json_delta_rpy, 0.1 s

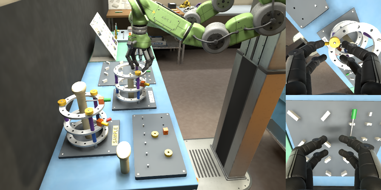R 469 -333 73, 0 0 -100, -3 100 0, 24, tips 18 -20 147, 18 20 147, -18 20 146, -18 -20 146. L 476 47 192, 1 0 -100, 83 -55 1, 36, tips 18 25 146, 18 -27 146, -18 -23 146, -18 23 146. Base. Camera 524 856 564, -6 -84 -54, -100 8 0

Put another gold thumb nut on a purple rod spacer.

{"left": {"position": {"x": -1.5, "y": 13.2, "z": 1.5}, "rotation": {"roll": 0.0, "pitch": 0.0, "yaw": 7.9}, "grip": 0.30}}
